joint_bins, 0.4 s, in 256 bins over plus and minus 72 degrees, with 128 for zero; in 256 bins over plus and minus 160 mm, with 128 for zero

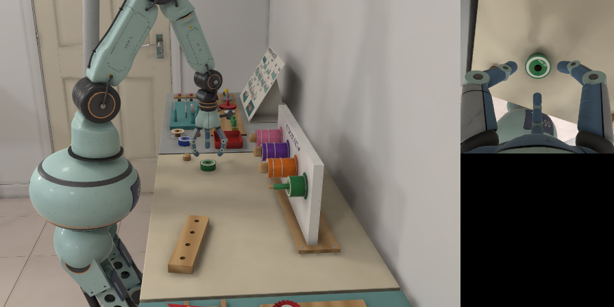R joints -25 21 130 -5 24 119, 322 153 71, -1 0 -100, 0 -100 0, 74, tips 0 -45 146, 39 22 147, -39 23 147. Torso joints 306. Base. Camera 259 -1467 729, 8 92 -38, 100 -8 1

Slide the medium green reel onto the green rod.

129 139 128 125 117 131 134 128 128 128 128 128 128 128 128 128 128 128 128 128
